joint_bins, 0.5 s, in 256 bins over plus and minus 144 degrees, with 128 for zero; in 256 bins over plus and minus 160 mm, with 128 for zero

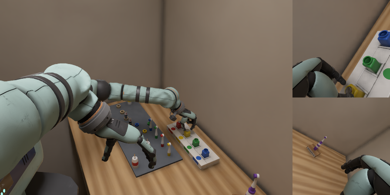R joints 135 39 -89 121 -116 93 -98, 342 33 1205, 0 0 -100, 100 0 0, 81, tips 13 -10 103, 18 89 104, 3 90 105. L joints 22 60 -17 71 66 -56 34, 520 540 874, 1 0 -100, -96 -28 -1, 13, tips 13 -21 104, 13 -54 105, 5 -38 54. Torso joints 314. Base. Camera 423 -310 1586, -10 84 -54, 99 10 -2

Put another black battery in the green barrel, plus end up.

128 128 128 128 128 128 128 255 128 128 128 128 128 128 128 128 128 128 130 129 130 129 126 130 40 128 126 128 128 128 128 128 130 132 128 128 128 128
